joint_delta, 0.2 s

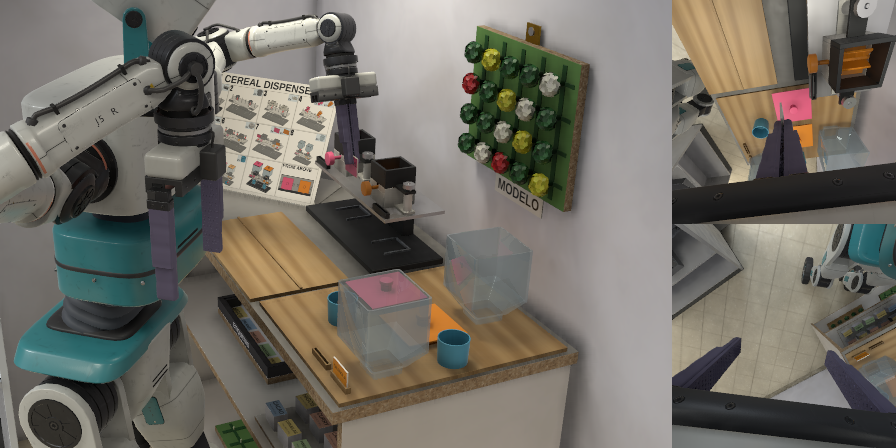R joints 153 74 -115 118 123 -113 47, 301 -346 380, 0 0 -100, 0 100 0, 128. L joints 92 108 -74 122 111 -89 -35, 311 417 261, 22 -27 -94, 77 63 -1, 2. Torso joints 395. Base. Camera 752 -1325 908, -24 88 -40, 96 27 2

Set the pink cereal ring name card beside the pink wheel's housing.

R500499500499500499500500 L504543494439502468402498 B500500500
